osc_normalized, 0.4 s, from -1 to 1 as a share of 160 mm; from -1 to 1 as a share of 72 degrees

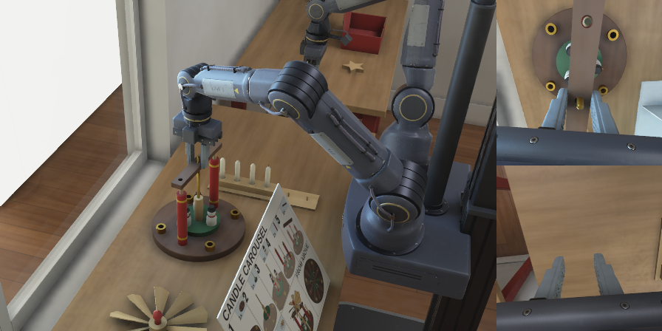R 362 -358 1011, 0 0 -100, 1 100 0, 36. L 547 134 984, -1 0 -100, -99 15 0, 27. Base. Camera 98 1337 1873, 21 -79 -57, -96 -29 4

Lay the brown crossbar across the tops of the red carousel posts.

[0.000, 0.000, 0.000, 0.000, 0.000, 0.000, 0.34, -0.002, -0.003, -0.026, 0.000, 0.000, 0.000, 1.00, 0.000, 0.000, 0.000]
